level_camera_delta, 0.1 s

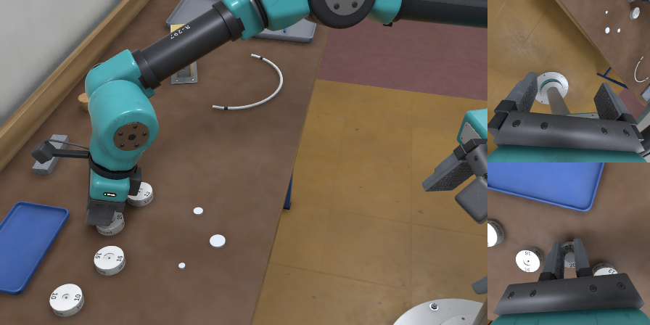R -237 618 569, -35 93 -7, -19 1 98, 19. L 209 370 317, -38 90 19, -25 -30 92, 94. Camera 655, 0 67 74, 100 0 0

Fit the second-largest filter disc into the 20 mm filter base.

R498503500502500491496
